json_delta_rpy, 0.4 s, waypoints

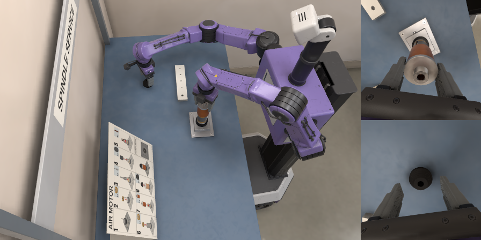R 622 -338 51, 0 0 -100, 35 -94 0, 72. L 397 -50 193, 0 0 -100, -73 69 0, 56. Base. Camera 622 618 1354, -8 -46 -88, -98 18 0

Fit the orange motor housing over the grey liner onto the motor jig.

{"right": {"position": {"x": -0.1, "y": -0.1, "z": 0.2}}, "left": {"position": {"x": 0.0, "y": -1.3, "z": -16.0}, "grip": 0.49}}
